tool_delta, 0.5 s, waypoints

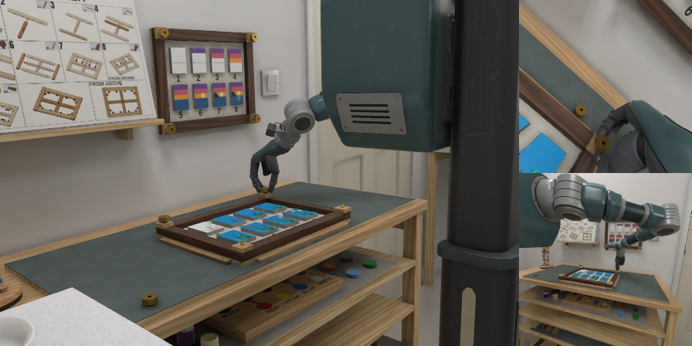R 6 292 1291, 0 100 -1, -80 0 60, 18, tips 15 31 124, 24 63 126, 6 64 125, -10 43 55, -22 42 50. Base. Camera 357, -1 19 98, 100 4 0

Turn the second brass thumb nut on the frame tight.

R499501500499500607485t501514495i498491498m500492497r500500500l500500500 B500500500
